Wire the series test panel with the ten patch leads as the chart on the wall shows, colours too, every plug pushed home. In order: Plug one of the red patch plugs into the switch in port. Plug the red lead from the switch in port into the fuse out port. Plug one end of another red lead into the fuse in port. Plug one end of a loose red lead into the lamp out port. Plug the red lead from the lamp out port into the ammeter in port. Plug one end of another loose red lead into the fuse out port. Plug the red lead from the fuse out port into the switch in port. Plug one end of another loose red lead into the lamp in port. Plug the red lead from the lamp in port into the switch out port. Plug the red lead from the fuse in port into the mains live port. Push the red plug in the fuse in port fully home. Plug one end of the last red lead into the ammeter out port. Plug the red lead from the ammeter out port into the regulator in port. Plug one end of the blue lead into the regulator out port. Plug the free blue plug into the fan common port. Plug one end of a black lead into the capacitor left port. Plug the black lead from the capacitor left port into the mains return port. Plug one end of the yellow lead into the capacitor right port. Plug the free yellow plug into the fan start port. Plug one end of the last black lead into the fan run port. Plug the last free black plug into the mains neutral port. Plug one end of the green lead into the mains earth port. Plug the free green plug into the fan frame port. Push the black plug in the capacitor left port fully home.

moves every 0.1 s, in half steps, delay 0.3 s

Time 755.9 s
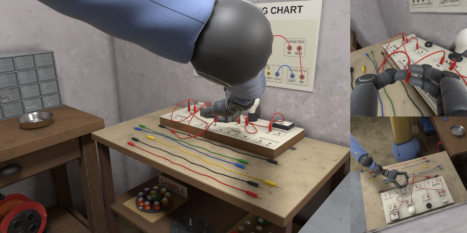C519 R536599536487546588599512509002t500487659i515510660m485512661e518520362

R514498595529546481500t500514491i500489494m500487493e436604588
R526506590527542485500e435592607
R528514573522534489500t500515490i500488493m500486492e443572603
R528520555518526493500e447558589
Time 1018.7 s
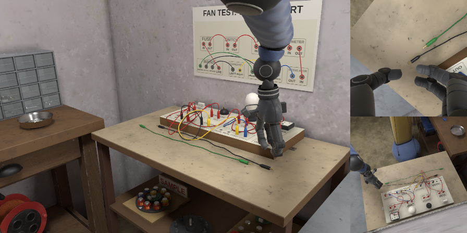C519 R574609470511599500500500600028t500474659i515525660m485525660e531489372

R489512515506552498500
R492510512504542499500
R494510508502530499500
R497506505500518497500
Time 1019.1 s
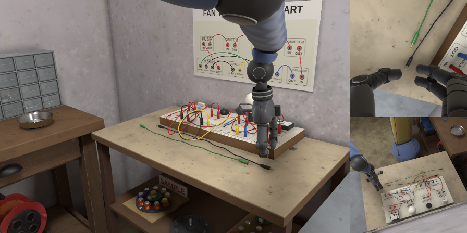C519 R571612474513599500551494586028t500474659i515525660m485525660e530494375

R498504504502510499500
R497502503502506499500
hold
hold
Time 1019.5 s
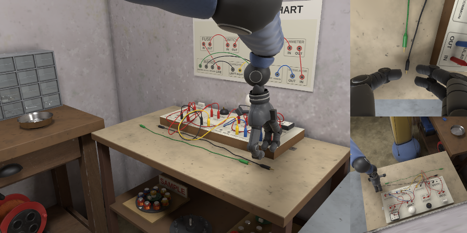C519 R571615475514599498566492574028t500474659i515525660m485525660e529496377

R497496500500500500500
hold
hold
R494518500503504497500t500505500i500495500m500495500
R494536500506506495500
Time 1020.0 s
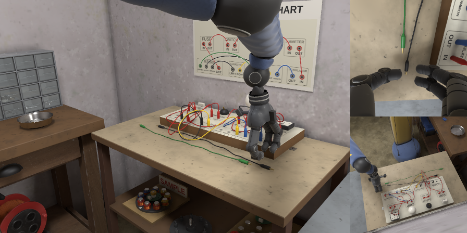C519 R571615476514599498568492572028t500474659i515525660m485525660e529497378

R494536500505504496500i500495500m500495500
R497524500t500503500i500495500m500495500
R497520500t500503500
R497516500t500503500e499506511
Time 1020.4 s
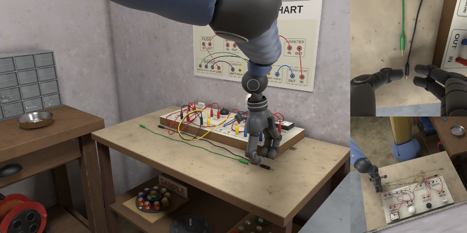C519 R571621476516599500570489570020t500478659i515521660m485521660e528499377

R497512500t500500499i500498499
R499506498t500504497i500495498m500495498
R497502497t500501499i500499499m500499499
Rt500504499i500497499m500497499
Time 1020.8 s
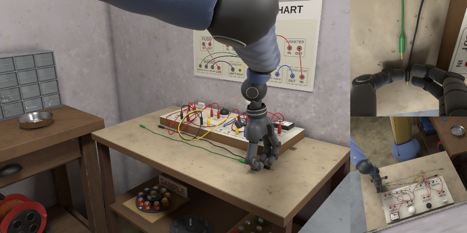C519 R571626476516599501570488570013t500481659i515517660m485517660e528501378

Rt500502501i500498501m500497501
R497498500t500503501i500497501
Rt500503501i500497501m500496501
Rt500498501i500496500m500501500
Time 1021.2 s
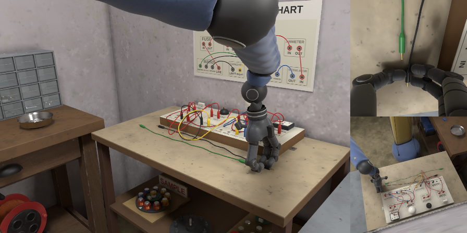C519 R571627476516599501570488570007t500484657i515514659m485514659e528501378

Ri500495500m500502500
Rt500503499i500498499m500497499
hold
hold
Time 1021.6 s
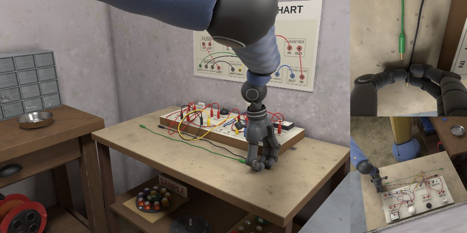C519 R571627476516599501570488570005t500485658i515511660m485513660e528501378

Ri500499499
R496496498
R496488498
R497478500
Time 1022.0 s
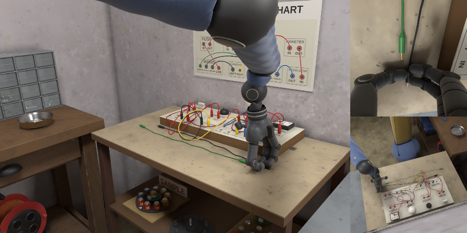C519 R571627476516599501570488570004t500486658i515511660m485512660e528501378

R497468500
R494460502507498505500t500504498i500497499m500496498
R489452509520494517500
R483452511532488528500t500505498m500495498
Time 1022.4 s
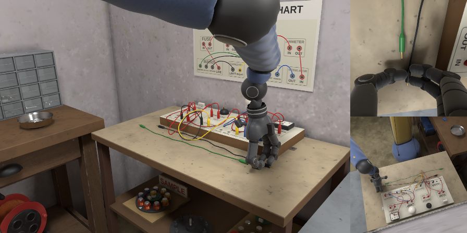C519 R571624476516599501570488570004t500485658i515511660m485512660e528501377

R483458511541484536500t500505497i500496498
R485466513548484538500t500506497m500494497
R484470516552486537500i500495498
R481472518555488535500e488516458
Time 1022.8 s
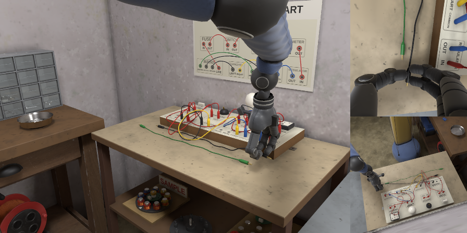C519 R567614479496597522567486573003t500486659i515511660m485512660e528497365

R481474518557490533500t500507496i500494497m500493496e486522468
R479476518560494534500
R477478519560498534500t500508495m500492496
R474478522560502531500
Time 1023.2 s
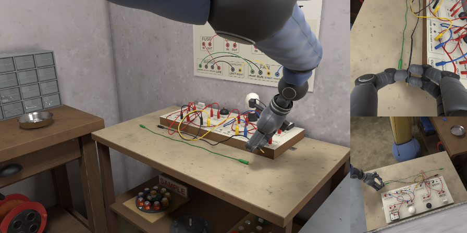C519 R563608484469578555566475571003t500486659i515510660m485512660e526499354

R471478524557506531500t500509495i500493496m500491496e467574491
R471480524553508529500
R471480527547512528500t500510494m500490495
R469480529542514528500t500511494i500492496
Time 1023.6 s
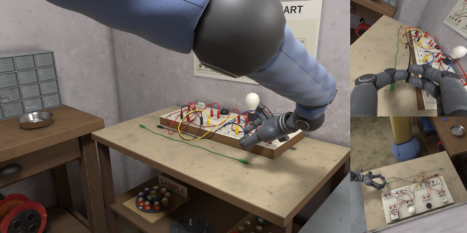C519 R558604489457545578572465560002t500486658i515510660m485512660e521508350

R466478531539516528500
R464476535534520529500t500512493i500491495m500489494
R462476539526522531500
R464474544517526533500
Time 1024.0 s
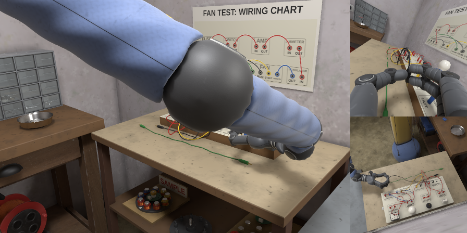C519 R552597497459504591585466539002t500486659i515510660m485512661e509531348

R466472547511530532500t500513492i500490494m500488493
R469472547501538533500
R475474547491544533500t500514492i500489494m500487493e397582477
R482478544489548530500e403570484
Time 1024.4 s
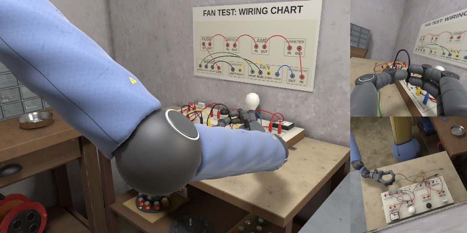C519 R545591507478485596597483519002t500486659i515510660m485512661e490552345

R486484543487550524500t500515491i500488493m500486492e406568500
R491490539485554520500e405570520
R498496538487558516500t500516490i500487492m500485492e403572540
R501504536489558512500
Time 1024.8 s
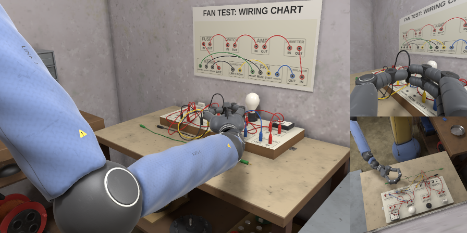C519 R542587517514493599599505486002t500487659i515510661m485512661e469568341

R506510535490558506500t500517489i500486491m500484491e407568588
R508520535488558502500e415560608
R511528532489558496500e415554629
R512538529491552495500e420544635
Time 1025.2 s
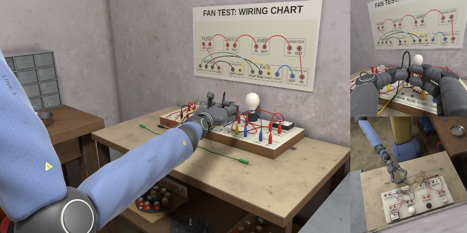C519 R544588524549503587587510451002t500487659i515510661m485512661e454579349

R512548527491542495500
R508548519492530494500
R503538510495518497500
R501526504497510500500
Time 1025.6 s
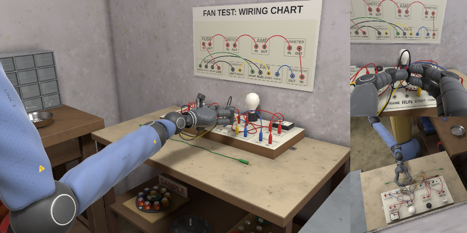C519 R549597530580508560560503420002t500487659i515510661m485512661e434591379

R500514503
R498506501
hold
hold
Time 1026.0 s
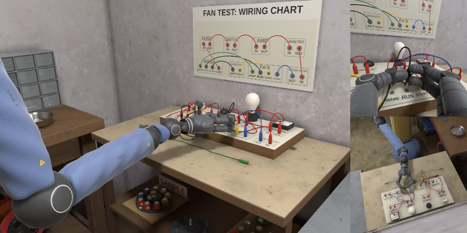C519 R550604532584508553553500415002t500487659i515510661m485512661e430592387

hold
hold
R497498500
hold
R497496500
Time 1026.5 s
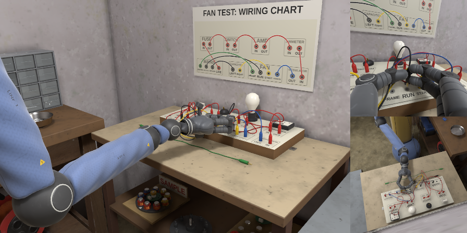C519 R550604532585508553553500415002t500487659i515510661m485512661e430592388

hold
hold
R496500501499500498500
R496504501497500497500
R496508501
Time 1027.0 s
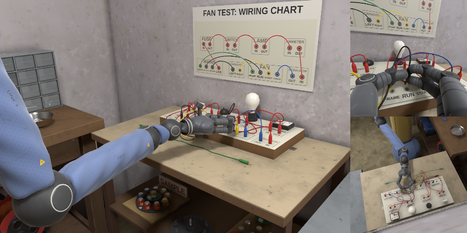C519 R550604532585508553553500415002t500487659i515510661m485512661e430592388

R498508501499500498500
R501506502
R501502502
R501500502
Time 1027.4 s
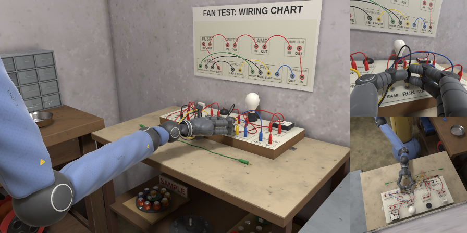C519 R550607532585507553553498415002t500487659i515510661m485512661e430592388

R501502502
R498502501
R497502500
R496502498
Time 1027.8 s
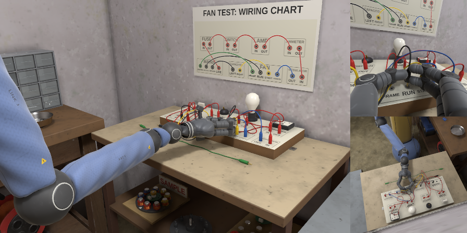C519 R551608533585507553553498415002t500487659i515510661m485512661e431592389

R496502498
hold
hold
hold
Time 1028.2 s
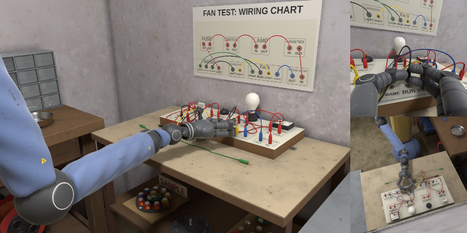C519 R551609533585507553553498415002t500487659i515510661m485512661e430592389

R497502500
R497508500e507498502
R497512500e505498503
R497514500e501498504
R496514498e501500504
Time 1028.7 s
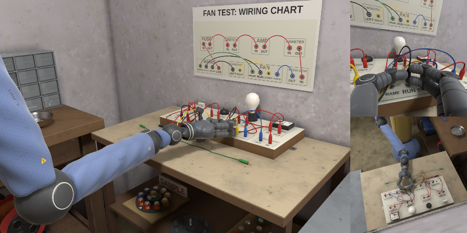C519 R551609533585507553553498415002t500487659i515510661m485512661e430592390

R496516498e501500504
R497518500e501500504
R497516500e501500504
Re500500503
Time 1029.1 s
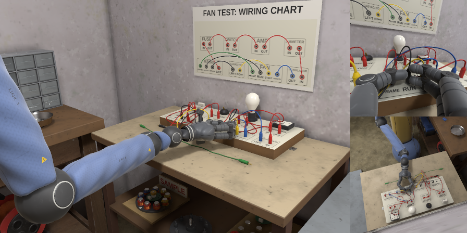C519 R551611533585507552553498415002t500487659i515510661m485512661e431592390

hold
R496506498
R496500498
R496498498
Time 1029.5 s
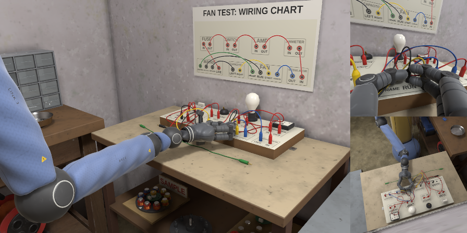C519 R551612533585507552553497415002t500487659i515510661m485512661e431592390

hold
hold
Rt500516489i500487492m500485491
Rt500507494i500495495m500493495
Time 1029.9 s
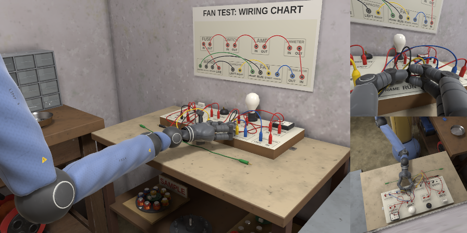C519 R551612533585508552553497415002t500487659i515510661m485512661e430592390

Rt500497499i500505499m500503498
Rt500494500i500508499m500506499
Rt500493500i500509500m500507499
Ri500506501m500507501
Rt500498500i500502501
